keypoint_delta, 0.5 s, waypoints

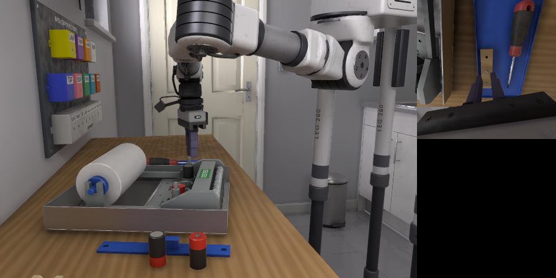R -48 217 945, 1 100 1, -36 0 93, 19. Base. Camera 278, 0 19 98, 100 1 0

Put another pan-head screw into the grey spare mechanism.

R500532500 B500500500
